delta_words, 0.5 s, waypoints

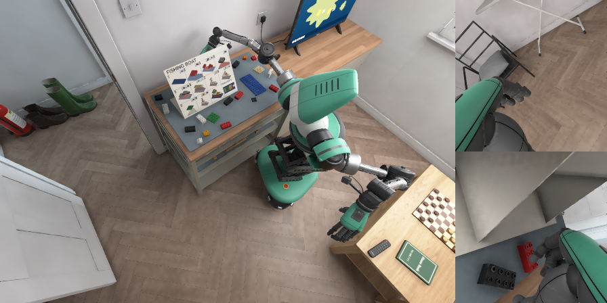R -111 961 1161, -32 94 12, -34 1 -94, 32, tips 15 14 124, 15 79 125, 6 44 75, -10 40 66, -21 39 59. L 482 849 130, 1 100 -1, 58 0 81, 96, tips 15 12 123, 21 -106 124, 4 -106 125, -13 -107 122, -28 -104 102. Base. Camera 1054, 4 88 46, 100 -4 0

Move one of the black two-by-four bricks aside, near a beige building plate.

R right 1 down 64 ccw 2 tipleft 1t500500500i500500500m500500500r500500500l500500500 L right 1
